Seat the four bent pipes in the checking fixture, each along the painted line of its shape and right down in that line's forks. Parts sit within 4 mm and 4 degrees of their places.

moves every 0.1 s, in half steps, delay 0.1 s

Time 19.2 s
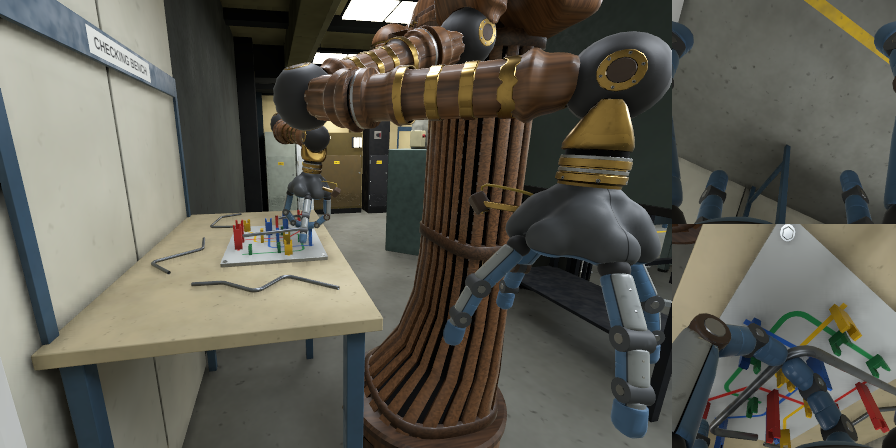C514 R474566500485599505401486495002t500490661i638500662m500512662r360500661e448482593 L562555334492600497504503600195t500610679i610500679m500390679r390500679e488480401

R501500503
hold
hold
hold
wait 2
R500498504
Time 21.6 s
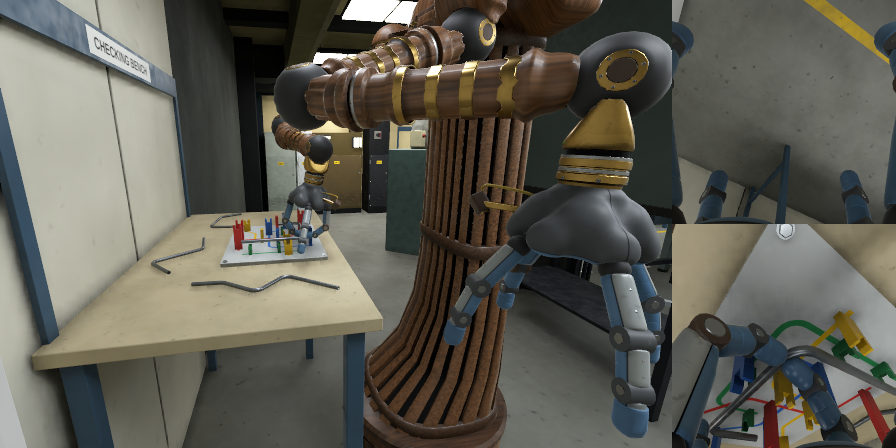C514 R473573501480598504402480495002t500490661i638500662m500512662r360500661e449485592 L562555334492600497504503600195t500610679i610500679m500390679r390500679e488480401

R502506501
R501508503
R501510503
R501510503
R503508503
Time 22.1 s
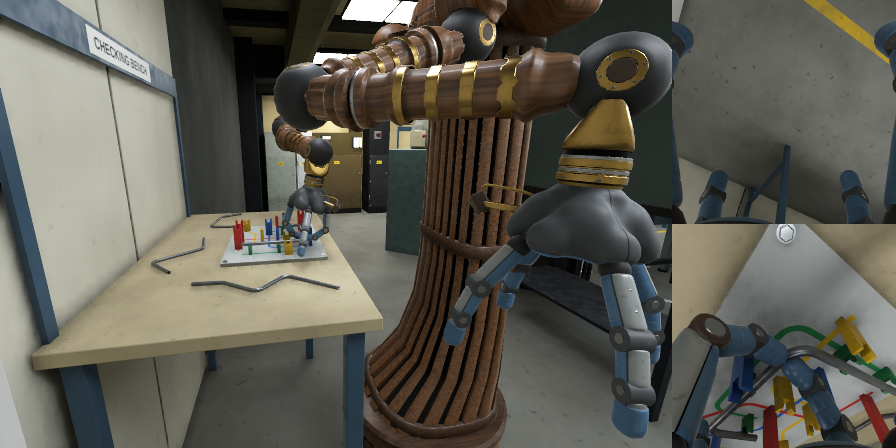C514 R473576501480598504402480495002t500490661i638500662m500512662r360500661e449486592 L562555334492600497504503600195t500610679i610500679m500390679r390500679e488480401

R503508503
R502510501
R502508501
hold
hold
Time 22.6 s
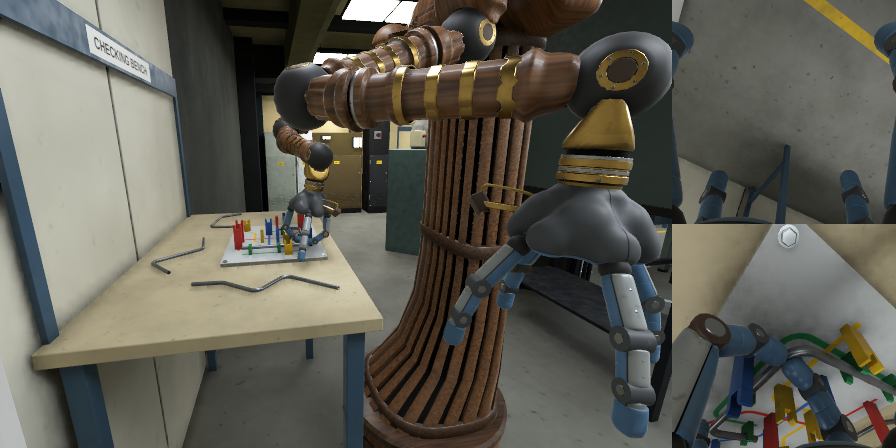C514 R473579501480598504402480495002t500490661i638500662m500512662r360500661e450487592 L562555334492600497504503600195t500610679i610500679m500390679r390500679e488480401

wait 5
Rt500509492i502500499m500484487
Rt500502498i501500500m500496497
Rt500499500i499500500m500501500
R502498501t500498500m500501500
R502498501t500498500i499500500m500502500
Rt500497500m500502499
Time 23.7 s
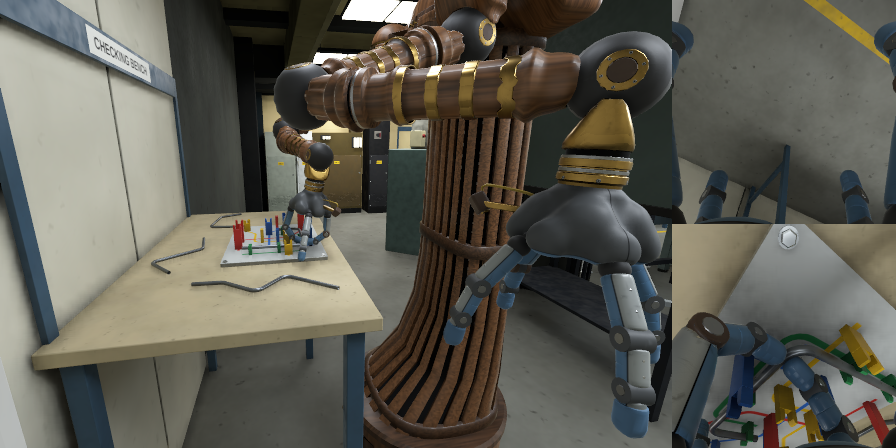C514 R473579500480598504402480495006t500489661i636500663m499514663r360500661e450487592 L562555334492600497504503600195t500610679i610500679m500390679r390500679e488480401

R502496501t500493501i503500499m500507500r498500499
R502488501t500487501i506500497m501512500r496500498
R499468497497496503500t500486501i503500500m501513500r496500498e491480501
R495446491491492507500i505500497e487466505
R488426476481486514500i504500498m500504501r499500499e486460514
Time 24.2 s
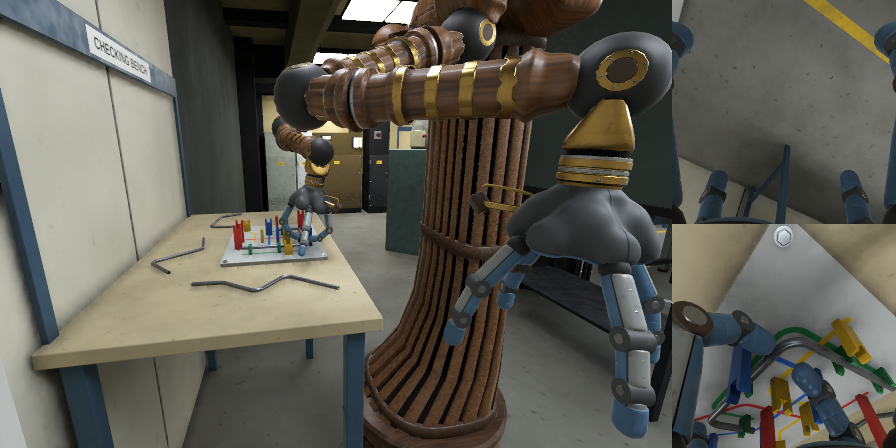C514 R473574499478598502403478493033t500474662i642500660m500526662r355500658e449486592 L562555334492600497504503600195t500610679i610500679m500390679r390500679e488480401

R481414462474478522500r499500499e488458519
R475414451466472529500e489458526
R472424443462470534500e493466527
R472444441460468540500e501486529
R470464440461468542500e506502528
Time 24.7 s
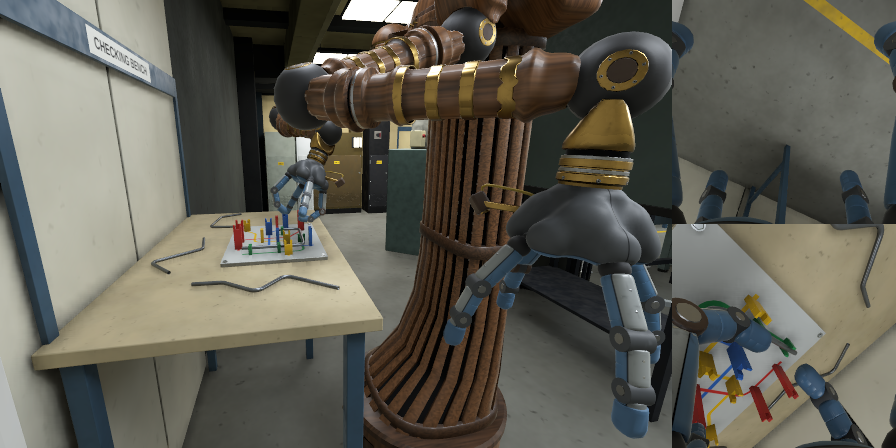C514 R464550483456582463418447481037t500471662i646500658m500528663r354500657e446474599 L562555334492600497504503600195t500610679i610500679m500390679r390500679e488480401

R470484440466472540500e508518516
R470496440474474537500e506518500
R472500437491474527500i500500499e492492471
R470502436510478513500e477458445
R469502440526480500500i501500499e468416420
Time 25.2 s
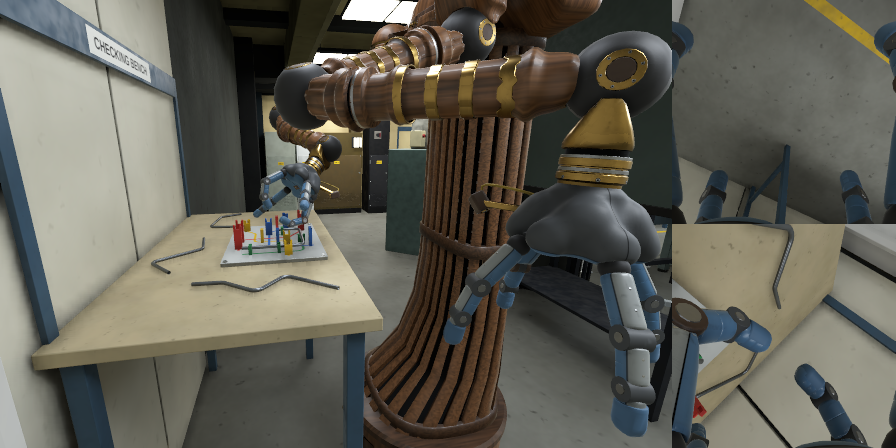C514 R455548464449562441441424471037t500471662i643500660m500528663r354500657e445472593 L562555334492600497504503600195t500610679i610500679m500390679r390500679e488480401

R470498442536480491500i503500497e468384405
R473500446541482484500i503500497
R475508451540484482500i505500496
R476512453538482481500e502442412
R478526454539482479500i505500496e508480417
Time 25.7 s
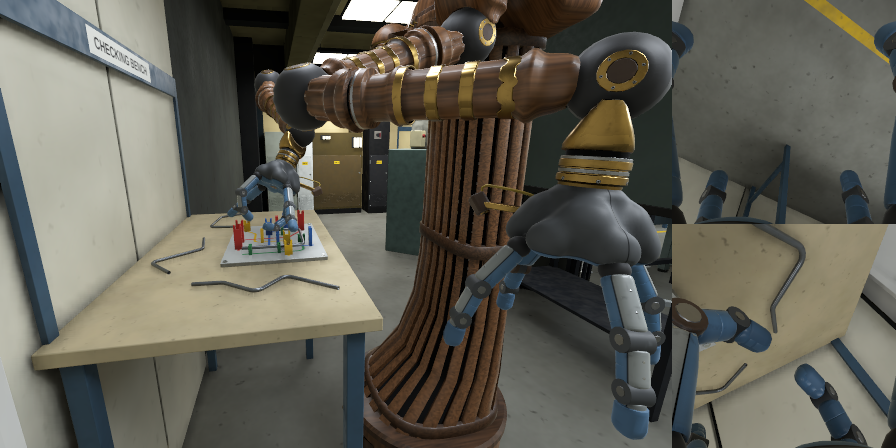C514 R448551451465584458441446440037t500471662i642500661m500528663r354500657e440449571 L562556334492600497504503600195t500610679i610500679m500390679r390500679e488480401

R478542454540482477500e515496405
R476552453538482477500e523508391
R481556457533482479500
R485556463527484481500
R484558470527486483500
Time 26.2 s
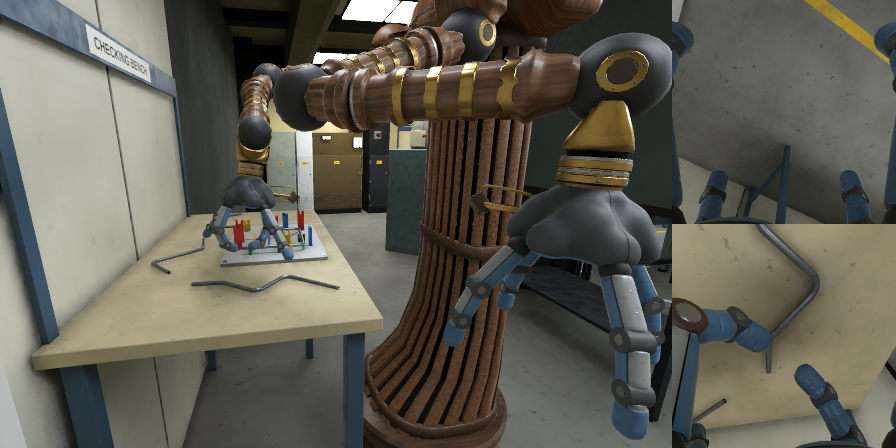C514 R442565438489598486447483417037t500471662i646500657m500528663r354500657e445449545 L562556334492600497504503600195t500610679i610500679m500390679r390500679e488480401

R489560478521488487500
R493556486512492492500e537554435
R496540494506496496500
R500518500502500501500
R500506504
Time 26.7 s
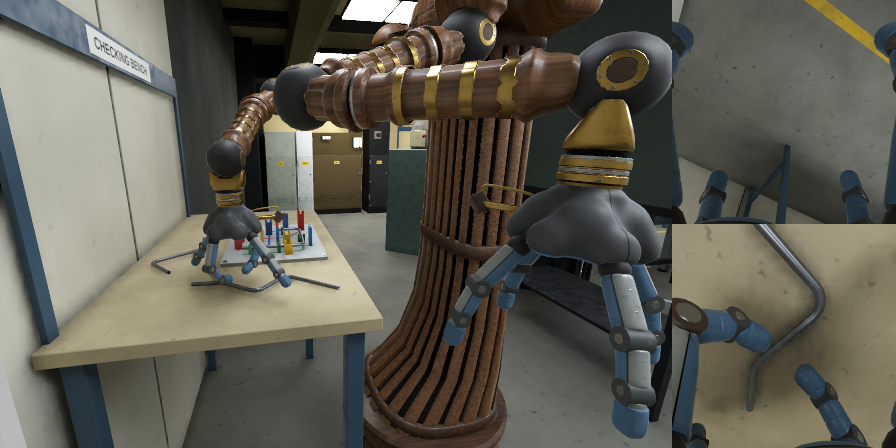C514 R440579433501600500453501412037t500471662i646500657m500528663r354500657e454463527 L562556334492600497504503600195t500610679i610500679m500390679r390500679e488480401

hold
hold
hold
R501508503t500504501m500495500
R501518503
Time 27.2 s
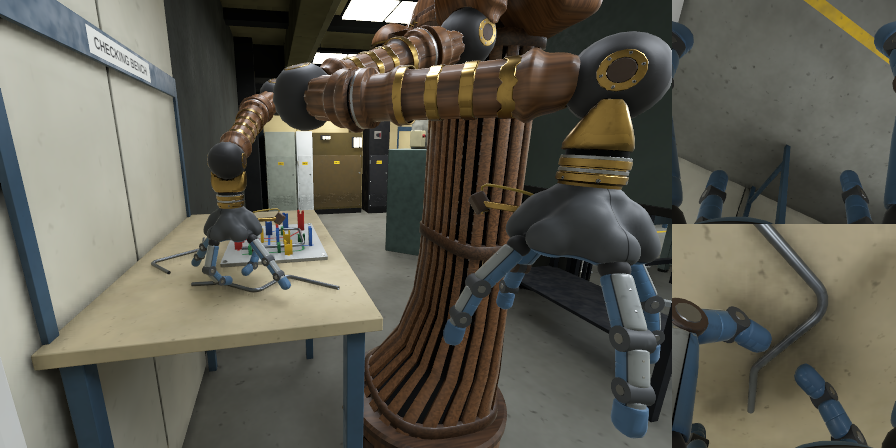C514 R439580433500600500452500412037t500471662i646500657m500528663r354500657e454464527 L562555334492600497504503600195t500610679i610500679m500390679r390500679e488480401

R499522502t500505500m500495499
R498520504t500505500m500494500
R500514504t500505500m500495500
R501508503t500505500m500495500
Rt500505500m500495500
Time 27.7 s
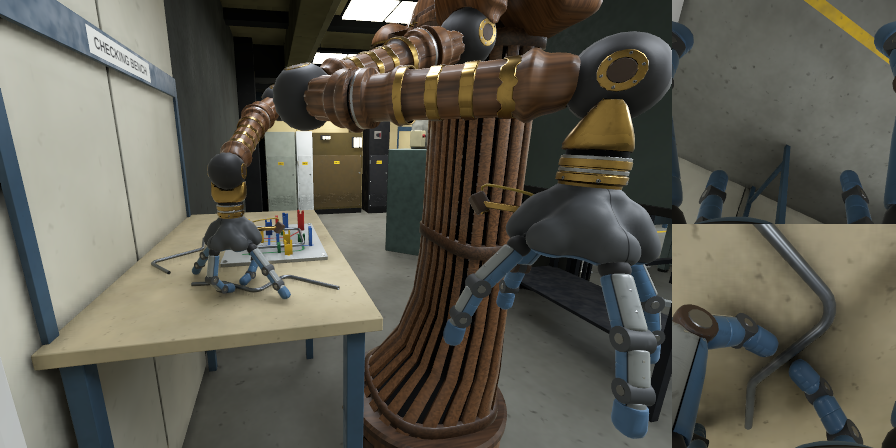C514 R439585434500600500452500412021t500480663i646500657m500520663r354500657e455468526 L562555334492600497504503600195t500610679i610500679m500390679r390500679e488480401

Rt500505500m500495500
Rt500505500m500495500
Rt500505500m500495500
Rt500505500m500495500
Rt500499500m499500500
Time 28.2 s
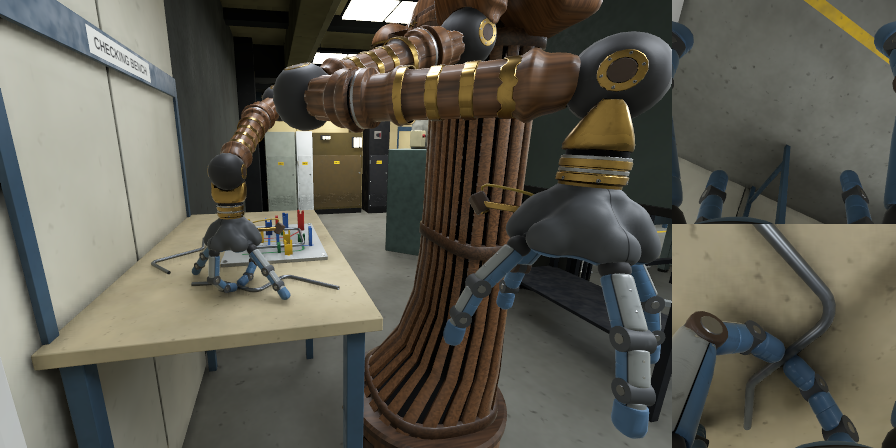C514 R439585433500600500452500412005t500488663i646500657m500512663r354500657e455468526 L562555334492600497504503600195t500610679i610500679m500390679r390500679e488480401

Rt500505495i497500502m500491493r503500503
Rt500511490i494500505m500482485r506500505
Rt500516487i492500506m500477479r508500506
Ri492500506m500479481r508500506
Ri492500506m500478481r508500506
Ri492500506r508500506
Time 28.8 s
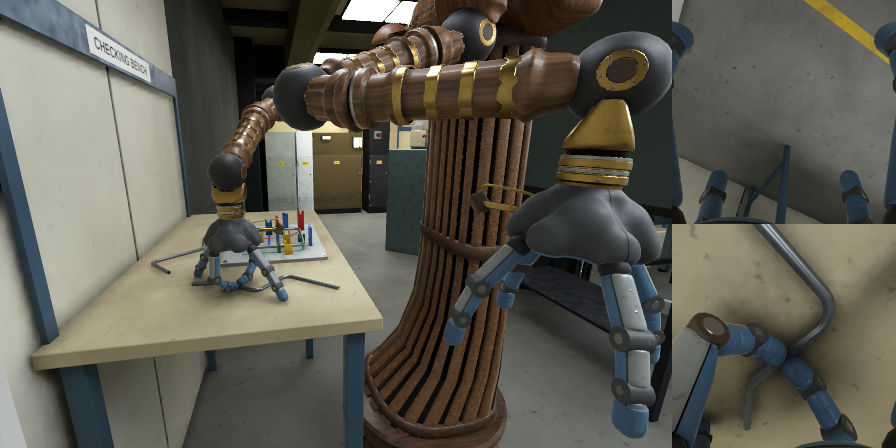C514 R439586434500600500452500412002t500489661i639500663m500511661r362500663e455468526 L562555334492600497504503600195t500610679i610500679m500390679r390500679e488480401

Ri502500498r498500498
Ri505500496r494500495
Ri507500494r492500493
Ri506500495
Ri501500500r499500500
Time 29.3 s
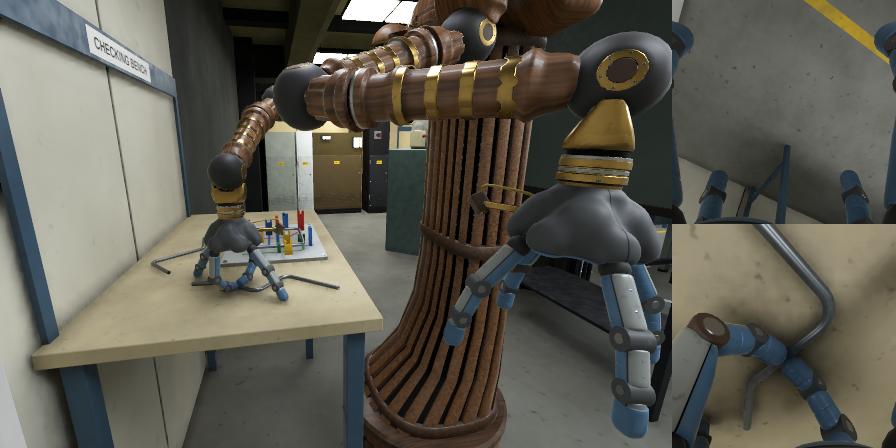C514 R439586434500600500452500412002t500489661i643500660m500511661r357500660e456469526 L562555334492600497504503600195t500610679i610500679m500390679r390500679e488480401

Ri497500503r503500503
hold
hold
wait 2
R501492503
R502484505
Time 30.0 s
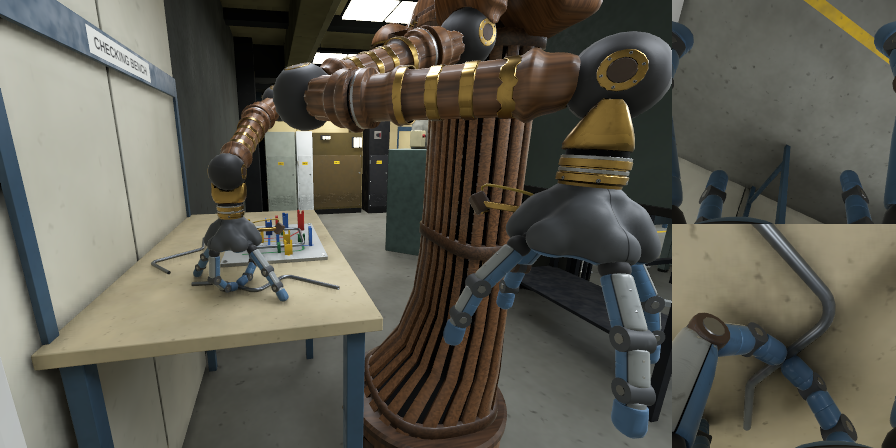C514 R439586434500600500452500412002t500489661i641500662m500511661r359500662e456469526 L562555334492600497504503600195t500610679i610500679m500390679r390500679e488480401

R501462513500502500500e489476511
R498440527500506500500e478458528
R493420553499514497500e463444558
R491408581500520496500e456436581
R487404601500524496500e456438601
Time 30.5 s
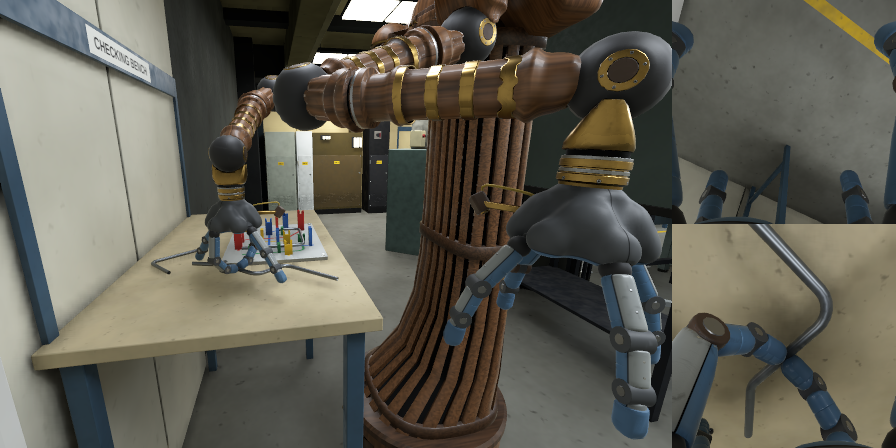C514 R438574440500600499447499415002t500489661i640500662m500510661r359500662e449458535 L562556334492600498504503600195t500610679i610500679m500390679r390500679e488480401

R487412609500528494500e464442608
R486434613501528492500e475450604
R486458613501528492500e482464603
R486478613502528494500e490482604
R486492613502528494500e495490595
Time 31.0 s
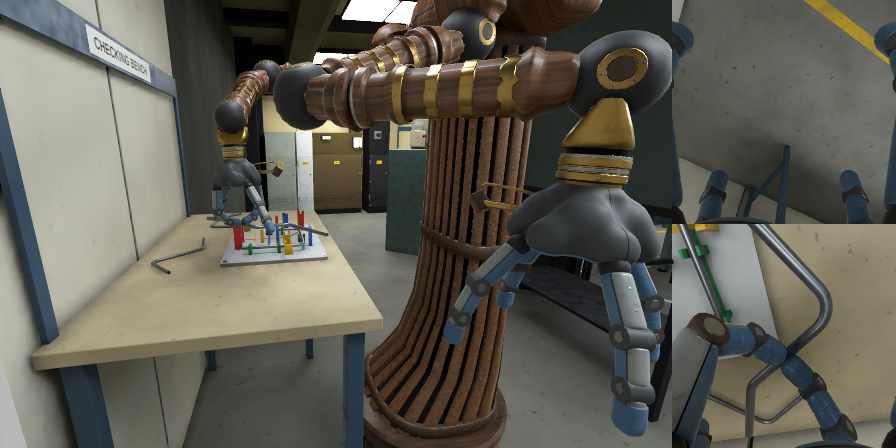C514 R434554469503600498428501431002t500489661i640500662m500511661r359500662e440441566 L562555334492600497504503600195t500610679i610500679m500390679r390500679e488480401

R484498612501528492500e501490593
R485500615501528492500
R486496613502528494500
R486498613502528494500e514492588
R487500611502528494500e518492587
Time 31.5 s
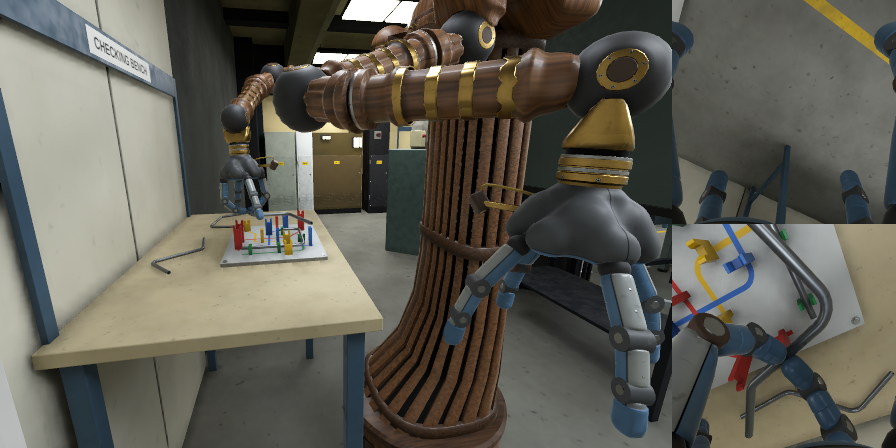C514 R430553503507600497410505456002t500489661i640500662m500511661r359500662e442437601 L562555334492600497504503600195t500610679i610500679m500390679r390500679e488480401

R487504609502528494500e523496587
R489520601502526494500e521508569
R488532588502522494500e518518555
R492546562502514496500e512530535
R496552535501508498500e504534512
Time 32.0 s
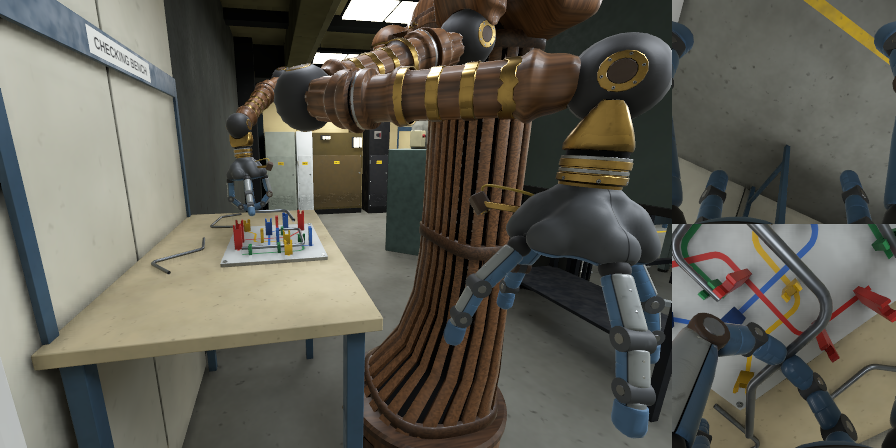C514 R427557528511599496403510477002t500489661i640500662m500511661r359500662e447437619 L562555334492600497504503600195t500610679i610500679m500390679r390500679e488480401

R500542515
R503522503
hold
hold
R501498503
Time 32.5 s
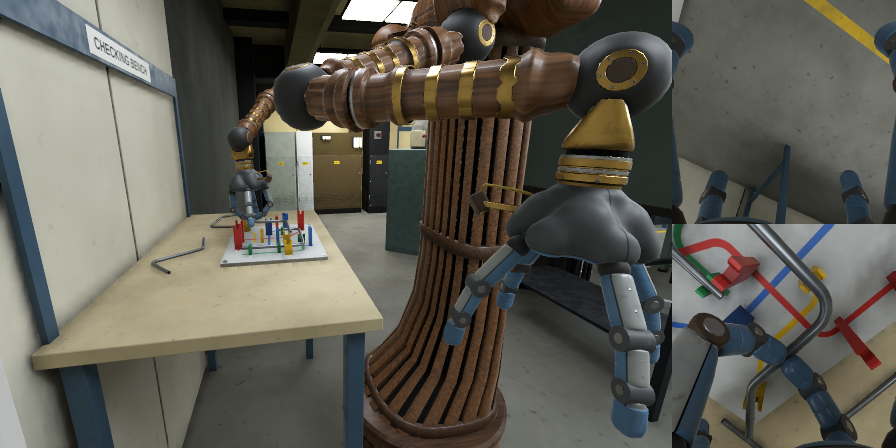C514 R426566533512599496402511481002t500489661i640500662m500511661r359500662e448443620 L562555334492600497504503600195t500610679i610500679m500390679r390500679e488480401

hold
hold
hold
R501500503500502500500
R501504503501502498500
R502508501500502496500
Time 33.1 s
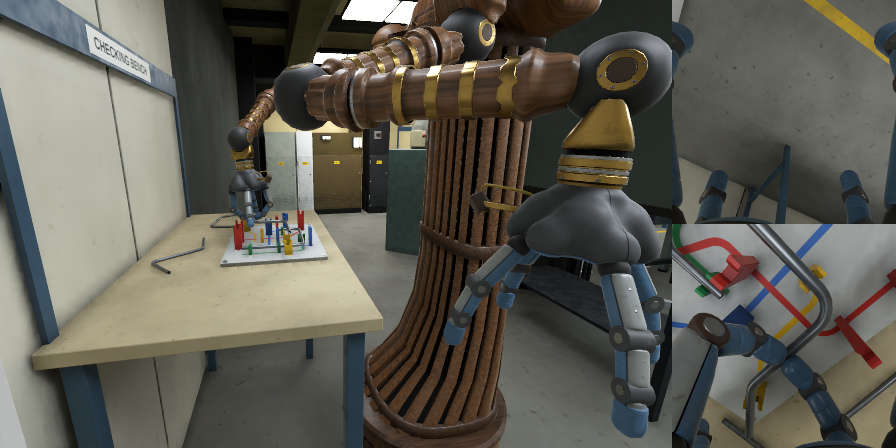C514 R426567533512599497402511482002t500489661i640500662m500511661r359500662e448443620 L562555334492600497504503600195t500610679i610500679m500390679r390500679e488480401

R502510501500502494500
R504510502500502494500
R502510501502502496500
R501510503501502498500
R501508503
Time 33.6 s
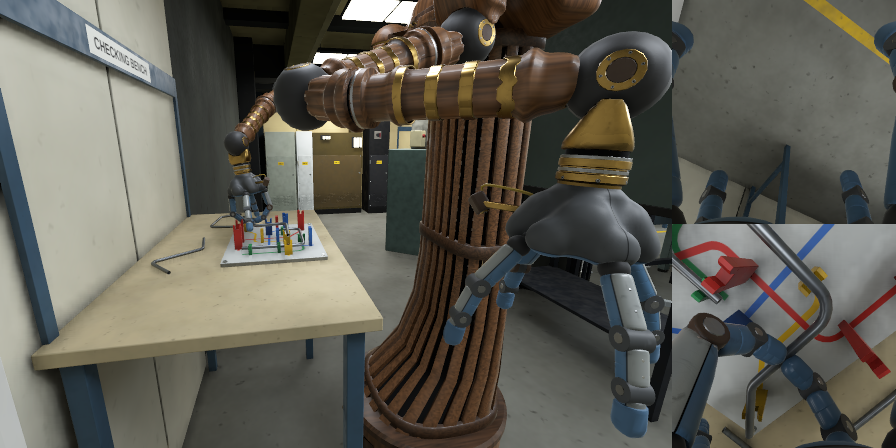C514 R426570533516599497403515484002t500489661i640500662m500511661r359500662e447446619 L562555334492600497504503600195t500610679i610500679m500390679r390500679e488480401

R501508503
R503510503
R503510503
R501510503
R502510501
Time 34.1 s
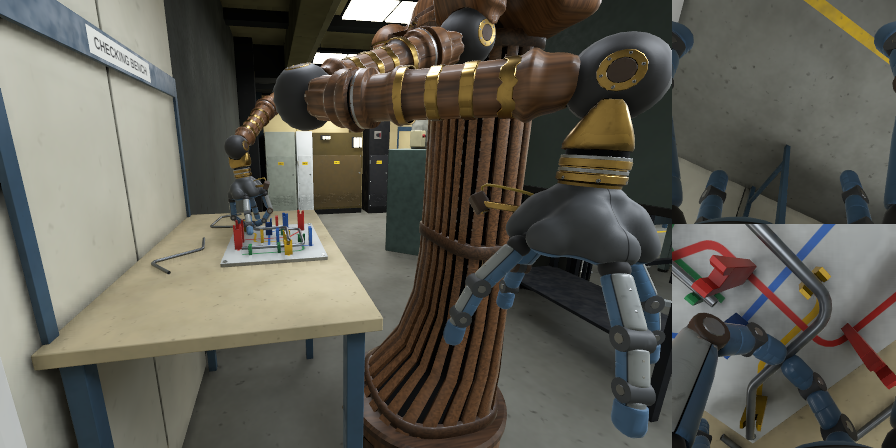C514 R426573533516599497403516484002t500489661i640500662m500511661r359500662e447449618 L562555334492600497504503600195t500610679i610500679m500390679r390500679e488480401

R502506501
hold
hold
Rt500511491m500483486
Rt500504497m500494496
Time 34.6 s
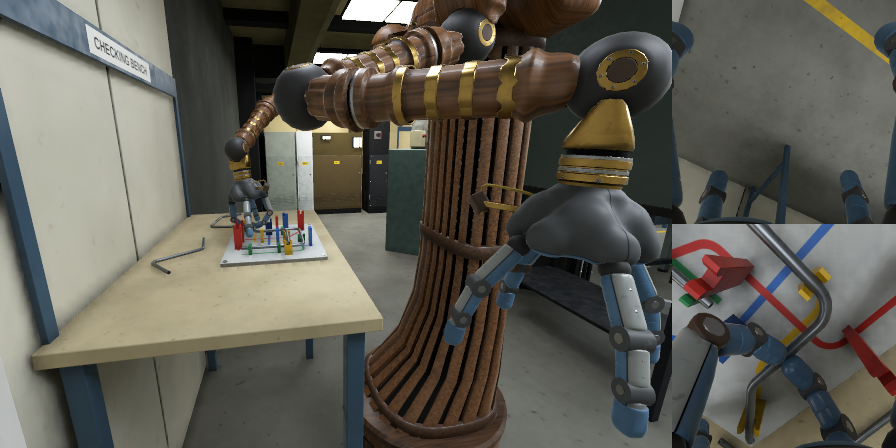C514 R426574533516599497403516484002t500489662i640500662m500511661r359500662e447450618 L562555334492600497504503600195t500610679i610500679m500390679r390500679e488480401

Rt500499500m500501500
Rt500499500
Rt500498500m500502500
R501498503t500497500m500502500
R501494503t500494500i501500499m500506500r499500499
R501486503t500489500i503500497m500512500r497500498e498492495
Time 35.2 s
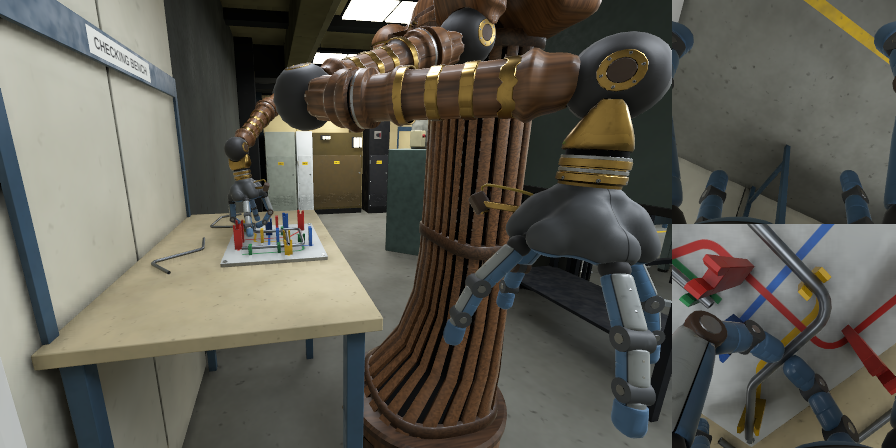C514 R426574533516599497403516484010t500485662i640500662m500514662r359500662e447450618 L562555334492600497504503600195t500610679i610500679m500390679r390500679e488480401

R503468503t500487501i504500496m500514501r496500497e498476499
R500446504499500502500i504500497m500511501r497500497e501468507
R495432511499500508500i503500498r498500498e506454522
R488426519496500516500e515440532
R477440534492502529500
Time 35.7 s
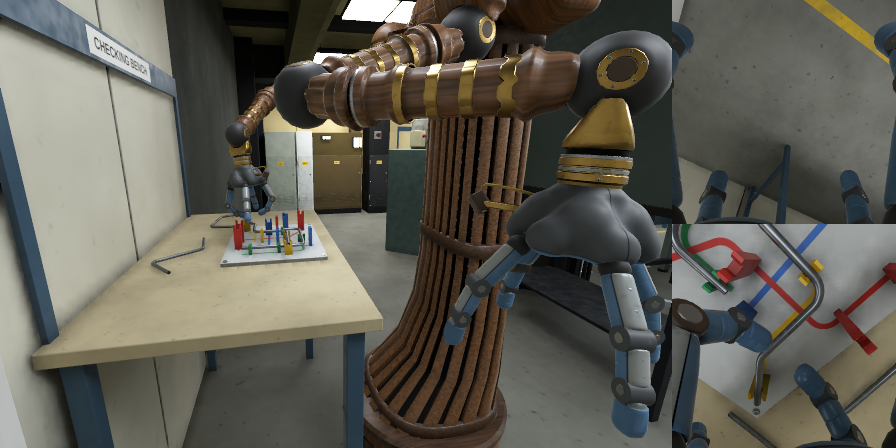C514 R425561534511599496402511484037t500472663i646500658m500528663r355500658e448441621 L562555334492600497504503600195t500610679i610500679m500390679r390500679e488479401

R467454545491504542500
R463474548492502546500e527444544
R468494547493502544500e523472538
R467500543493502543500
R470504542495502543500e534560564
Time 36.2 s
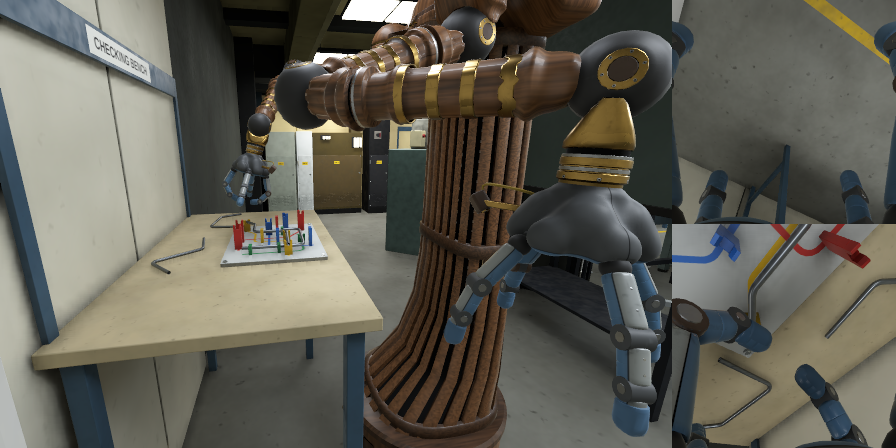C514 R413553547469594489406468487037t500472663i646500658m500529663r354500657e458427638 L562556334492600497504503600195t500610679i610500679m500390679r390500679e488480401

R469504544497504544500e547604580
R467504545498504547500e553620576 Le498502504
R464502546498504551500e552608558
R462504545498506551500e549600544
R459506548502506548500e545590533
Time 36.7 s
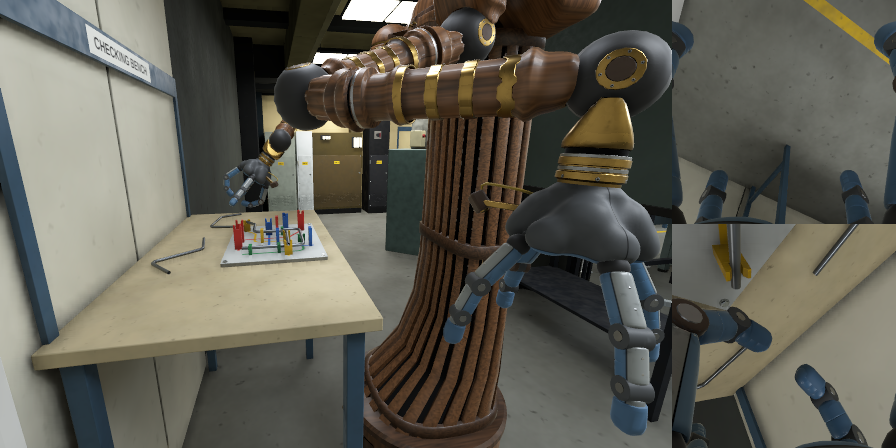C514 R401553559432572490428431491037t500472663i646500658m500529663r354500657e472453656 L562555335492600497504503600195t500610679i610500679m500390679r390500679e488480401

R452504554505506541500e538570524
R449502557507506520500e517522511
R450502557508506497500e494472500
R453500552509504478500e475432488
R456500545507504466500e460402471 Le496500505
